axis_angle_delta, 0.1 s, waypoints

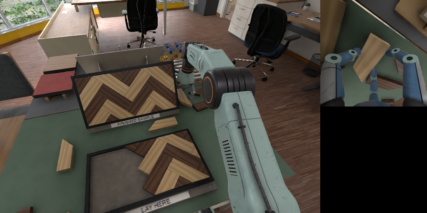R 634 -107 40, 0 5 -100, 3 -100 -5, 63, tips 0 -42 147, 33 20 147, -33 20 147. Base. Camera 57 189 601, 66 -19 -72, -27 -96 0

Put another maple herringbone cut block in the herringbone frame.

position: -2.3 -4.5 4.0; rotation: 0.06 0.02 1.00 20.9; gripper: 4.8; thumb: 0.0 0.5 -0.1; index: -0.3 -0.3 -0.1; middle: 0.3 -0.3 -0.1
base: 0.0 0.0 0.0
